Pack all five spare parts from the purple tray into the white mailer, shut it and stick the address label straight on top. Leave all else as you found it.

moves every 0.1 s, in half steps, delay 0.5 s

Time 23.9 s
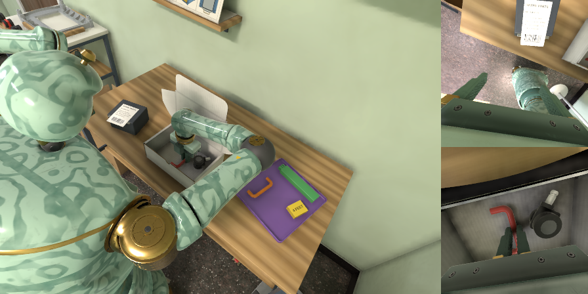C550 R485694391500600500579500439011e536617344 L395645404500600500587500450110e323600406

R498468499
R500440497
R503416495500500500503
R517408480
R534414460502502501507
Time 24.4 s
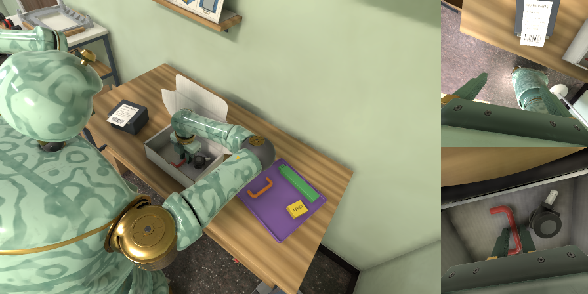C550 R485694391500600500579500439024e536617344 L395645404500600500587500450110e323600406

R553436440502504501500
R567458427500504503505
R576476421499504502500
R580488422499504502507
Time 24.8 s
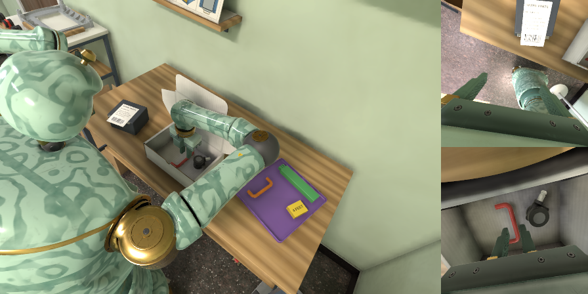C550 R485682391500600500579500439025e537609343 L395645404500600500587500450110e323600406

R585498426500504500500
R588506428500504500506
R591516435499506502500
R594524442500506500508
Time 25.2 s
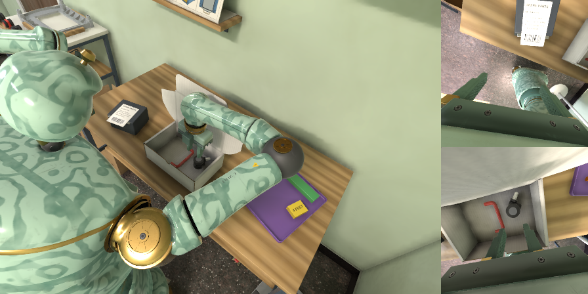C550 R496667379499600502578502438037e546600326 L395645404500600500587500450110e323601406

R598532449498506499500
R600536461498508499506
R604538478498512499500
R606536497497514498500
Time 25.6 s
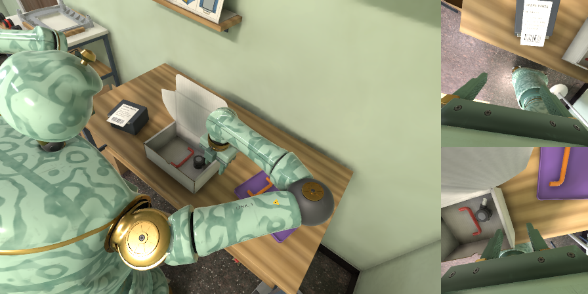C550 R514666363498600503576504435050e555603302 L395645404500600500587500450110e323601406

R596524520495516497500
R582512537496516495500
R556502538496514495500
R533500526498508496500
